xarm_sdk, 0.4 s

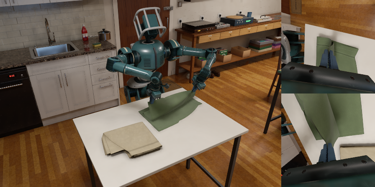R 464 -206 955, -30 -1 -95, 95 2 -30, 2. L 377 216 897, -47 0 -88, 88 0 -47, 4. Base. Camera 1622 -822 1722, -80 37 -47, 44 90 -3
right.set_servo_cartesian([463.7, -206.0, 955.0, -162.4, 0.2, 91.5])
right.set_gripper_position(19)
left.set_servo_cartesian([377.3, 216.4, 896.6, -151.7, 0.1, 90.3])
left.set_gripper_position(33)
base.move(0.0, 0.0, 0.0)

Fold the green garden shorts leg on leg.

right.set_servo_cartesian([410.8, -208.6, 1006.9, -164.5, -0.2, 91.6])
right.set_gripper_position(0)
left.set_servo_cartesian([347.9, 215.3, 923.2, -155.6, -0.2, 90.3])
left.set_gripper_position(0)
base.move(-0.1, 0.0, 0.0)
